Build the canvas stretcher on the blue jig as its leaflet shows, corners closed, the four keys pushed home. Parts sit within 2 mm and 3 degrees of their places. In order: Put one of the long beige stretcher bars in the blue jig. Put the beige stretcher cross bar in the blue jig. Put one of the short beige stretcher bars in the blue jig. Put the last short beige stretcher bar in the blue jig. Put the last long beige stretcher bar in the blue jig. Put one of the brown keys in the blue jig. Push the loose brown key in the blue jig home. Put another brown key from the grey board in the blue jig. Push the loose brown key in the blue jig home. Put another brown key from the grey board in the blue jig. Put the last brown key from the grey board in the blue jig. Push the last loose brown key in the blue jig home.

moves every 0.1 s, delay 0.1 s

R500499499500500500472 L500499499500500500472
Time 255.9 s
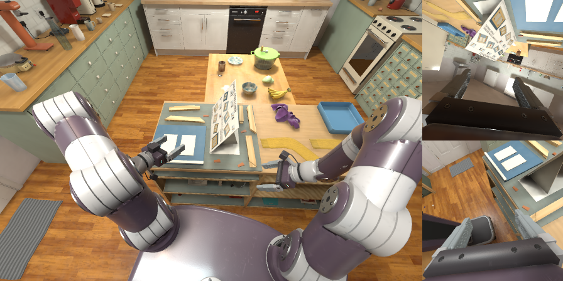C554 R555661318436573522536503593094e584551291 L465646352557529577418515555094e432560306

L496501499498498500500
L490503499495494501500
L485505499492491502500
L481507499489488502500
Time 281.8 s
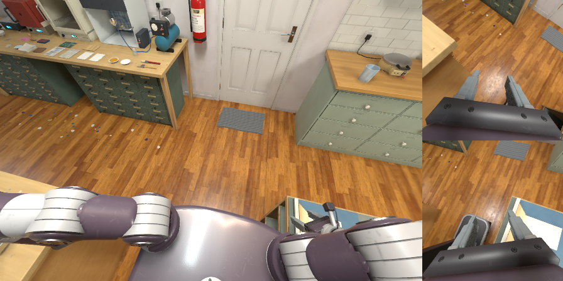C554 R592678284484582555596500529067e611562253 L380695299484580558596500527058e391580264

B500502507
B500503511
B500503514
B500504518
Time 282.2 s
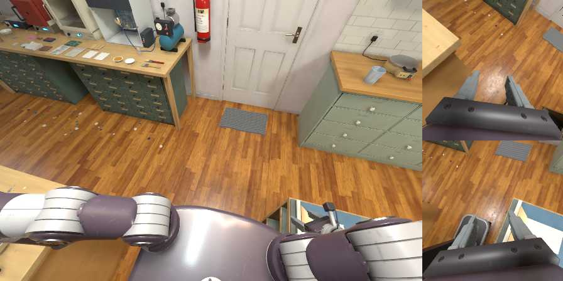C554 R592678284484582555596500529067e611562252 L380695299484580558596500527058e391580265

R501500500 B500506522
B500507526
B499507529
B499508533
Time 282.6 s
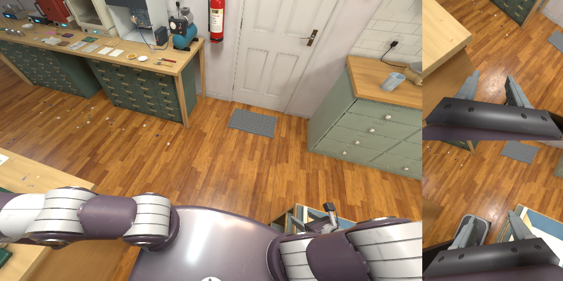C554 R592678284484582555596500529067e611562251 L380695299484580558596500527058e391580265

B500509535
B500510539
B499510543
B499511545
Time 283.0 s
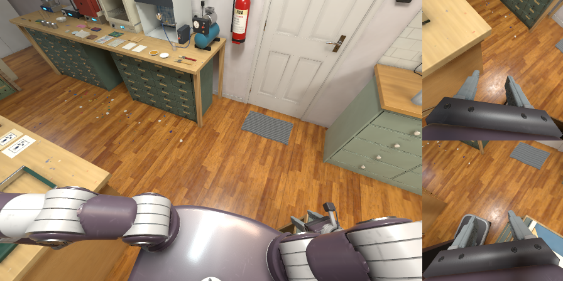C554 R592678284484582555596500529067e611562251 L380695299484580558596500527058e391580266

B499512548
B499513552
B499514556
B500514558
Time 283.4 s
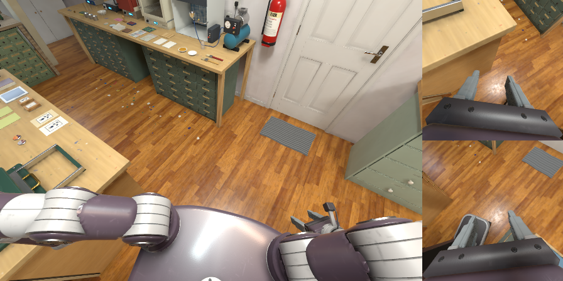C554 R592678284484582555596500529067e612562251 L380695299484580558596500527058e392580266

B499515561
B499516562
B499517566
B499517567
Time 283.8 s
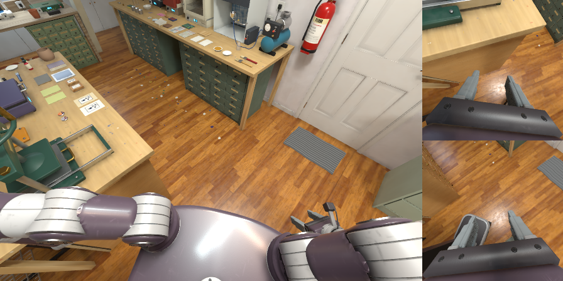C554 R592678284484582555596500529067e612562250 L380695299484580558596500527058e392580267

B498517570
B498517572
B498519575
B499519575
